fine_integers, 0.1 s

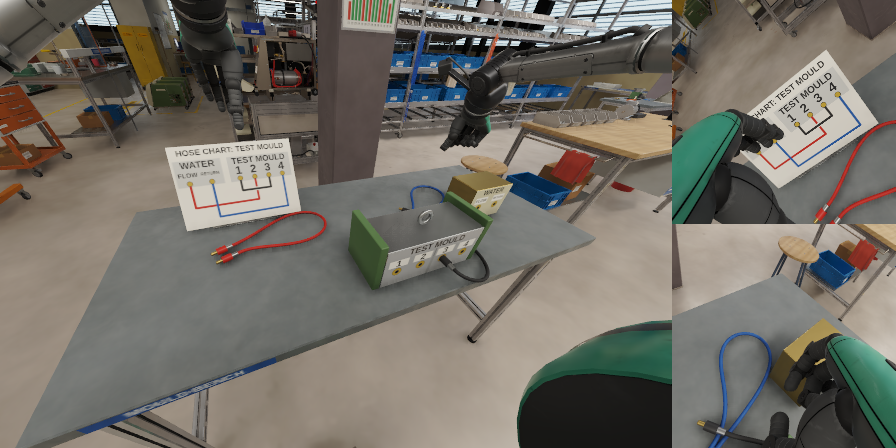R 604 -540 1101, 25 12 -96, 40 -92 -1, 12, tips 18 28 106, 17 66 108, 7 44 75, -10 40 66, -21 39 60. L 613 -19 1209, 0 0 -100, -100 0 0, 96, tips 15 12 123, 21 -106 124, 4 -106 125, -13 -107 122, -28 -104 102. Base. Camera 137 -31 1312, 73 -29 -62, -34 -94 4
60412,-54039,110095,-29777,-6206,-4228,1184,1774,2815,10602,1739,6610,10799,653,4389,7461,-975,4036,6607,-2139,3920,5954,61275,-1917,120909,22221,-22204,-5,9600,1508,1197,12309,2108,-10566,12423,400,-10620,12530,-1252,-10689,12155,-2813,-10438,10221,0,0,0

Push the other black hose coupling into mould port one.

60460,-54083,110063,-29777,-6203,-4218,1186,1778,2809,10603,1754,6615,10767,652,4394,7476,-977,4016,6634,-2071,3931,5881,61306,-1978,120905,22217,-22210,-14,9600,1508,1197,12309,2108,-10566,12423,400,-10620,12530,-1252,-10689,12155,-2813,-10438,10221,2892,855,11
